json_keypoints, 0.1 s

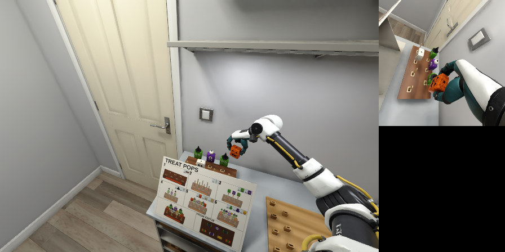R 471 -475 260, 0 0 -100, 92 39 0, 43, tips 16 16 124, 24 75 125, 7 75 125, -10 42 56, -22 42 51. Base. Head -23 33. Camera 73 -42 759, 77 -33 -55, -40 -92 0
{"arm": {"points": [471.7, -475.8, 379.6, 441.8, -487.7, 259.7, 500.4, -463.2, 259.5], "thumb": [15.5, 16.4, 124.2], "index": [23.8, 75.0, 125.3], "middle": [6.7, 74.8, 125.2], "ring": [-10.1, 42.3, 56.1], "little": [-21.8, 41.9, 50.8]}, "base": [0.0, 0.0, 0.000], "head": [-0.409, 0.574]}

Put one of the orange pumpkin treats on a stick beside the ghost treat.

{"arm": {"points": [471.0, -475.6, 379.8, 448.8, -484.9, 259.7, 493.9, -466.0, 259.9], "thumb": [16.3, 28.0, 122.5], "index": [23.2, 69.0, 124.4], "middle": [6.4, 68.8, 123.6], "ring": [-10.6, 41.9, 56.7], "little": [-21.4, 41.9, 50.6]}, "base": [0.0, 0.0, 0.117]}
